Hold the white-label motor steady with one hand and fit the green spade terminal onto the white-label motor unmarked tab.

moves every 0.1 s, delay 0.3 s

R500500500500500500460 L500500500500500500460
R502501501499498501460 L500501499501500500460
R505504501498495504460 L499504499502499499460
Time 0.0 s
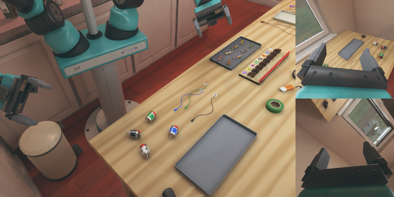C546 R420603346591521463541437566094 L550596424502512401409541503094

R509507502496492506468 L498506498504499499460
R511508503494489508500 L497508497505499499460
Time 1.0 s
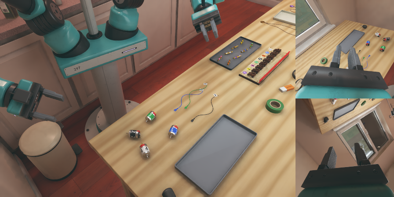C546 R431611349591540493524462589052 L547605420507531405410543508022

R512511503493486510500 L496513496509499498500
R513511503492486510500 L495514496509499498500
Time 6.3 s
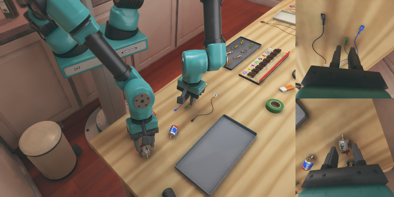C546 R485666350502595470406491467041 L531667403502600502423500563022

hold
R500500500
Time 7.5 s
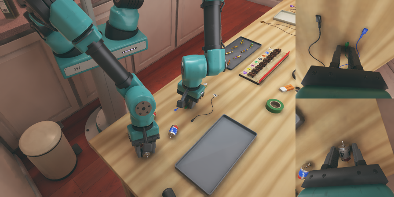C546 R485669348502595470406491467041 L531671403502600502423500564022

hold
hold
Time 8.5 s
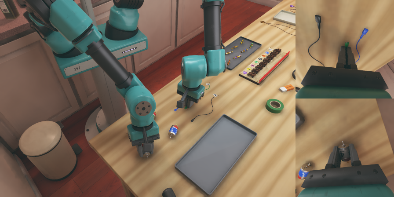C546 R485669348502595470406491467027 L531672403502600502423500564003

R502485501500498496500 L497479499495494500500
R504478503501497494500 L493473498492492501500
R505477505502496492500 L490475497489489502500
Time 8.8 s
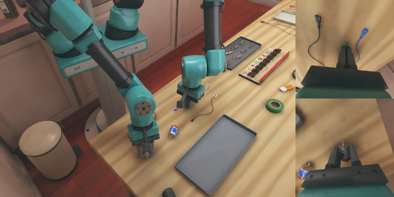C546 R486669348502595470406491467027 L531671403502600502423500564003

R507478506502495489500 L488479498488488503500
R508480507502495488500 L486483498488487504500
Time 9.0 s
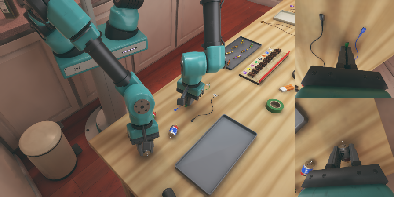C546 R486665348506595470407495465027 L530666402502600497419503559003

R509484508502494488500 L486486497487487504500
R509486508502494488500 L485488498487487505500
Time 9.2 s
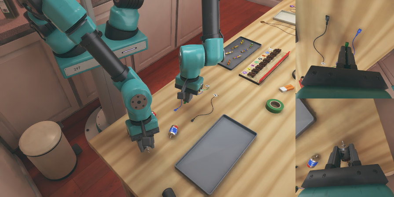C546 R487660350513595472408502462027 L528660402501599488415507551003

R509489509503494488500 L485490498488488507500
R510490510503494488500 L484492498489488508500
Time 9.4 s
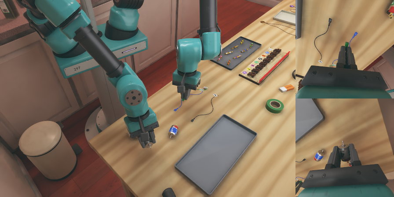C546 R489656351523594474410511458027 L525657401500598479410509542003

R510492510503494488500 L484493498489488508500
R510492509504494487500 L484494498489488509500
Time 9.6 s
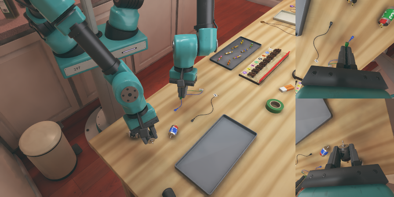C546 R491653353532592478413520455027 L521655401499595470406510532003

R509493510505494488500 L485494498489489510500
R509494510505494489500 L485495498490489511500
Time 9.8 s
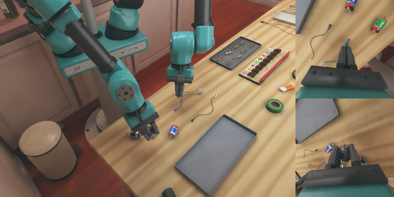C546 R493651356541589482417528451027 L518653400497592461403506522003

R509495510506494489500 L484496498491489512500
R509495511506494489500 L483496498491490513500
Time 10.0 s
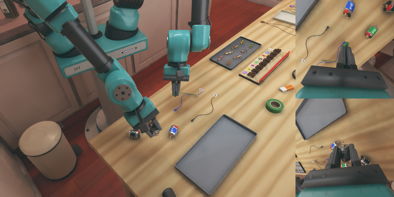C546 R495649358550585487423538449027 L515651399495588453401501513003

R509495511506493489500 L483496499491491513500
R509496511507493489500 L484497499492491513500
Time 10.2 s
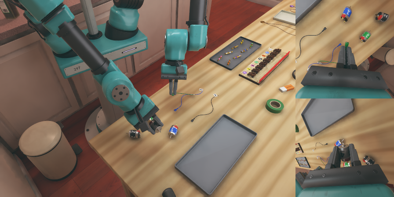C546 R497648360557582492428545447027 L512650398492584446400494505003

R508497510507493490500 L485497499492491514500
R509496510507493490500 L486497498492492515500
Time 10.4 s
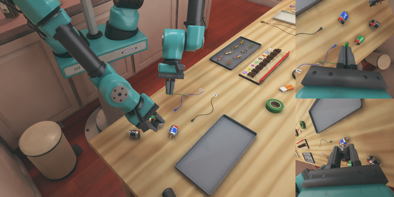C546 R499646363564577499435553446027 L508649398489579439401485499003

R508496510507493491500 L487497498493493515500
R507497511507493491500 L487497499494493515500
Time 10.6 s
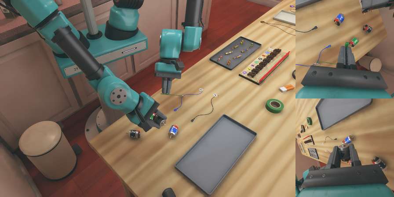C546 R501646365569572507442561446027 L504649398486573434403475493003

R507497511508493491500 L487496499494493516500
R507496510508492491500 L488496498494493516500
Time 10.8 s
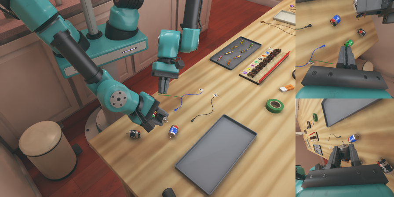C546 R503645368574566514449568447027 L502648397482567428407464489003

R506495510507491492500 L489496498495494516500
R505496511507491492500 L489497499495495516500
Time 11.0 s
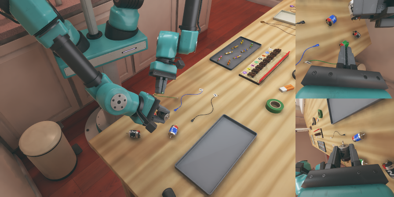C546 R504644370577560522456574448027 L498647397479561424413453487003

R505497511508491493500 L489497499495495516500
R505497510508491493500 L490496498495495517500
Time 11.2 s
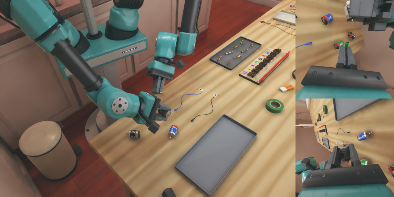C546 R506643372579554530464579450027 L496646396476555420420442485003

R504497510507491493500 L491496498496496517500
R503497510507491494500 L492497498496497517500
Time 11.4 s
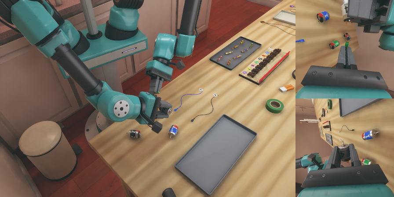C546 R507642375579548538472584453027 L494645396472548417428432485003

R502497510507490494500 L493496498496497516500
R501497510507490494500 L494497498496497517500
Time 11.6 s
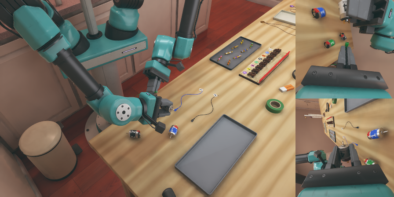C546 R508642377578542546479587456027 L491644395470541414438423485003

R499497509507490495500 L496497498496498517500
R498498509507490496500 L498496497497499516500
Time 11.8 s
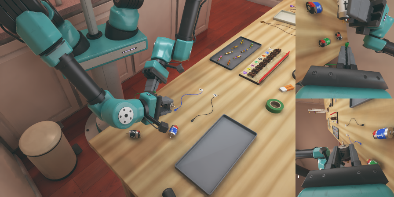C546 R508641379576536554486590460027 L490644395467534412448415486003

R497499507506492497500 L499496497497499515500
R496499506505494497500 L501497497497500513500
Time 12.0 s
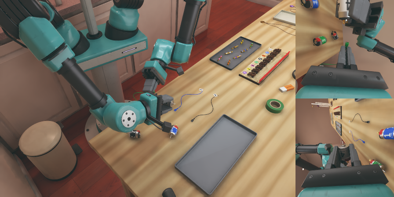C546 R508640382573530561492593464027 L489643394465527410460409488003

R496499504503495498500 L502499498498500510500
R497499502502497499500 L502499498499500506500
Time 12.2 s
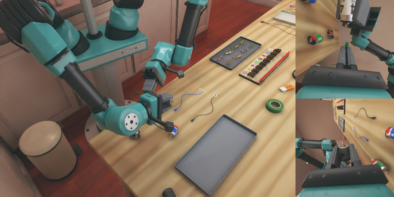C546 R507640383569525568497595468027 L488642394463520410471405491003

R498500501501498499500 L501499499499500503500
hold
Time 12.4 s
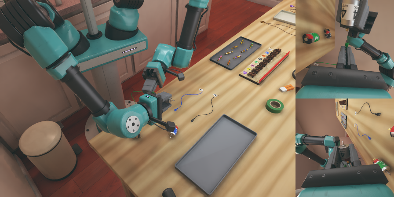C546 R506640385567521571500596471027 L489642393461514409480402493003

hold
hold
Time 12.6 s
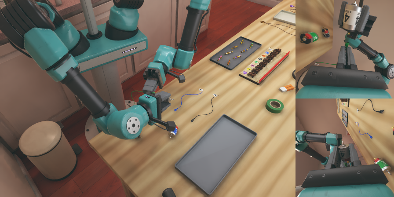C546 R506639385565520573501596473027 L489641393461512409484402494003

hold
hold
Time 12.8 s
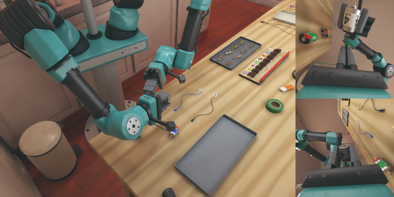C546 R506639385565520573502596472027 L489641393460512409484401494003

hold
L501500499501500500500
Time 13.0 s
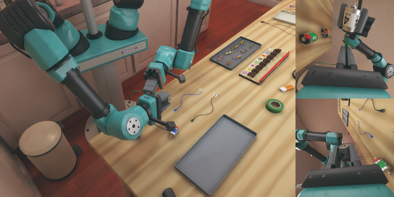C546 R506639385565520573502596472027 L489641393460512409484401494003

L502501498502499499500
L502501497502499498500
L501500498502499498500
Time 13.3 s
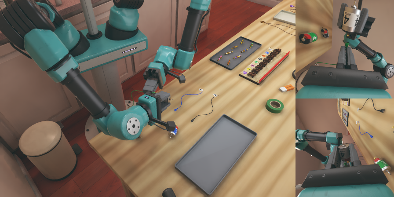C546 R506639385565520573502596472027 L489641393461512409484401493003

L502500498502498499500
L503500497502498499500
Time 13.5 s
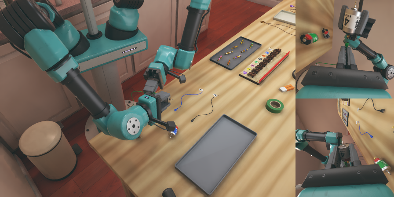C546 R506639385565520573502596472027 L490642392461514409483402492003

L503500497502499499500
L503500498
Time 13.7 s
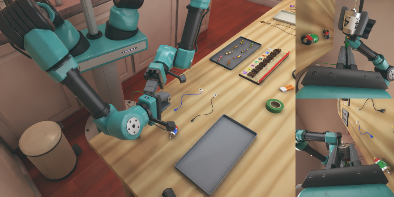C546 R506639385565520573502596472027 L490642392463516409482402490003

hold
hold
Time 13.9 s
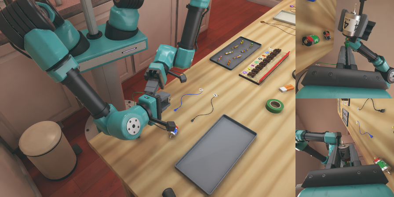C546 R506639385565520573502596472027 L491642391464518409481402488003

hold
hold
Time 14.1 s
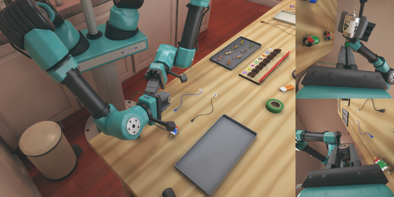C546 R506639385565520573502596472027 L491642391464518409481402488003

hold
hold
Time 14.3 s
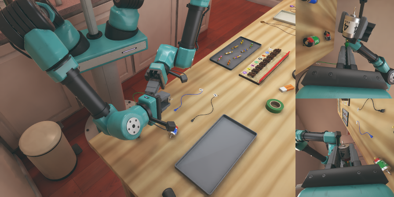C546 R506639385565520573502596472027 L491642391464518409481402488003

hold
L500500500501501499500
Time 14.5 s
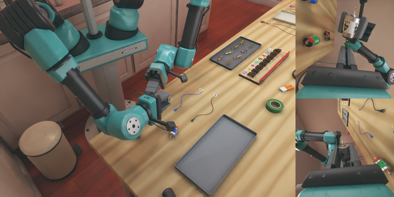C546 R506639385565520573502596472027 L491642391464518409481402488003

L501500500
L502500499
L503500499
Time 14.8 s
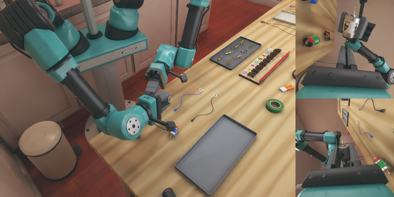C546 R506639385565520573502596472027 L491642391463519409481403488003

L503500499
L504500498
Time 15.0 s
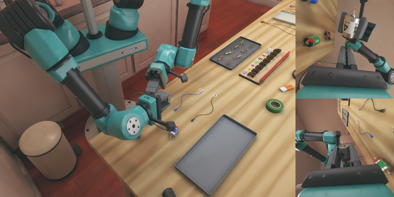C546 R506639385565520573502596472027 L492642391463519409480403487003

L505499498
R499500501 L505499498
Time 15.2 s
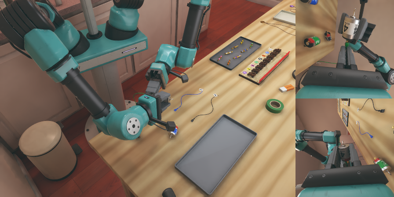C546 R506639385565520573502596472027 L492642391463519409480403487003

L506499498
L507499497
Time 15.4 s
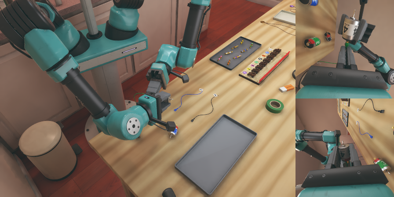C546 R506639385566520573502596472027 L493642390463519409480403487003

L508499496500499499500
L508499496
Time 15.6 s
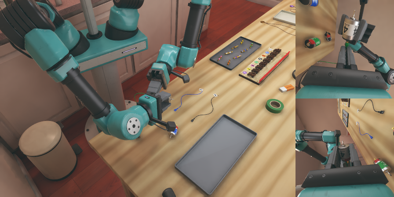C546 R506639385566520572501596472027 L493642390462519410480403487003

hold
hold
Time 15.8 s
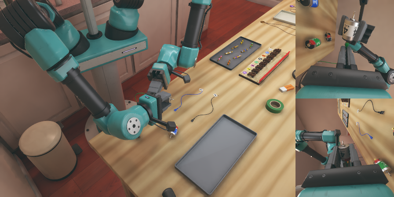C546 R507639384566520572501596472027 L494641390462520410480403487003

hold
hold
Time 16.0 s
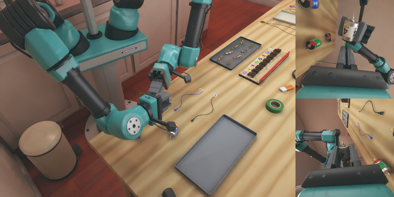C546 R507639384566520572501596472027 L494641390462520410480403487003

hold
hold
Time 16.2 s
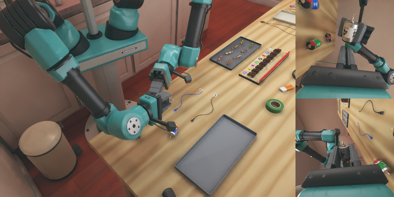C546 R507639384566520572501596472027 L494641390462520410480403487003

hold
hold
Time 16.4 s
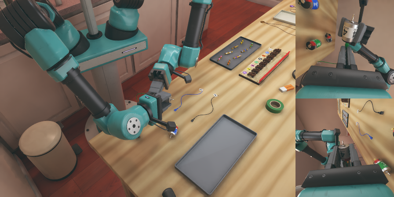C546 R507639384566520572501596472027 L494641390462520410480403487003

hold
hold
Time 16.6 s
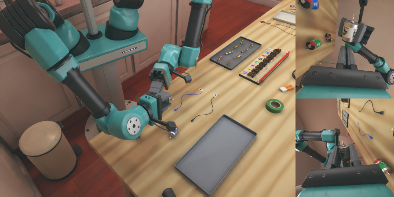C546 R507639384566520572502596472027 L494641390462520410480403487003

hold
hold
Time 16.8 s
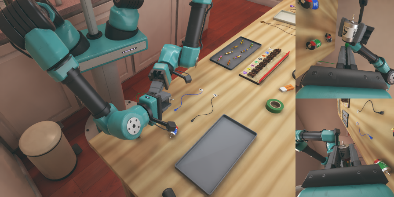C546 R507639384566520572502596472027 L494641390462520410480403487003

hold
hold
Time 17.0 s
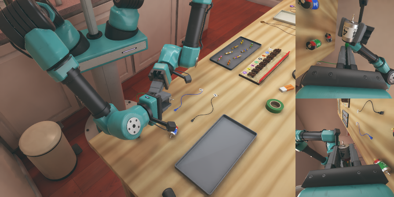C546 R507639384566520572502596472027 L494641390462520410480403487003

hold
hold
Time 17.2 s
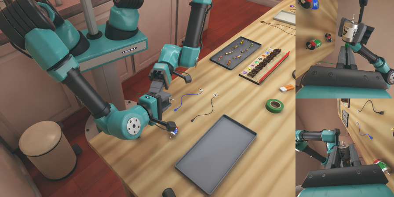C546 R507639384566520572502596472027 L494641390462520410480403487003

L502499499
L499500499
